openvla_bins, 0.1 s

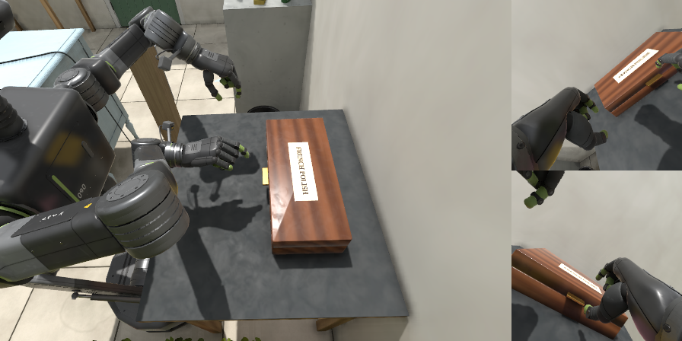R -51 -26 676, 75 38 55, 66 -45 -60, 36, tips 15 11 124, 15 82 125, 6 43 74, -10 40 66, -21 39 59. L -80 -217 738, 21 58 78, -97 7 21, 25, tips 15 -19 124, 15 -74 125, 6 -44 74, -10 -40 66, -22 -39 59. Base. Camera 670, -4 -59 -81

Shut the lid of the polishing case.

127 128 128 128 128 128 97 128 128 128 128 128 128 128 128 128 128 128 128 128 128 128 128 128 128 128 128 128 66 128 128 128 128 128 128 128 128 128 128 128 128 128 128 128 128 128 128
